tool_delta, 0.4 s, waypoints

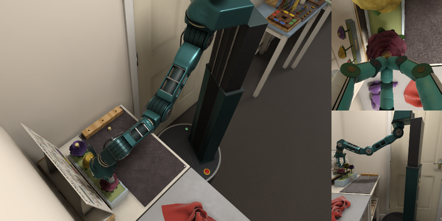R -191 1035 400, 0 100 0, 98 0 19, 0, tips 0 -8 153, 7 4 153, -8 4 153. Base. Camera 1249, 4 81 58, 100 -5 0

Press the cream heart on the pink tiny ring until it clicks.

R500500510500500500499t500506497i493496496m506497497
